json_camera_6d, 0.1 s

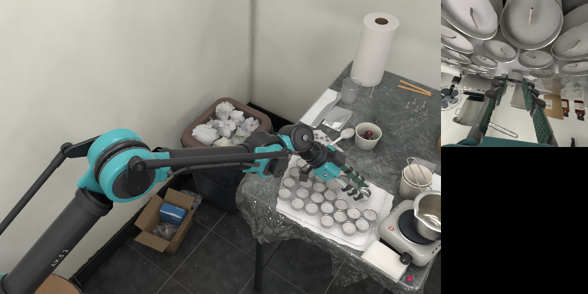R 391 119 1156, 77 56 31, 28 -73 62, 35. Camera 993, -4 -66 -75
{"arm": {"position": [0.391, 0.119, 1.156], "rotation": [-0.571, 0.394, 0.721, 0.280, -0.732, 0.621], "gripper": 0.035}}

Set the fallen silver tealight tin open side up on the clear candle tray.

{"arm": {"position": [0.390, 0.120, 1.158], "rotation": [-0.572, 0.392, 0.720, 0.280, -0.732, 0.621], "gripper": 0.031}}
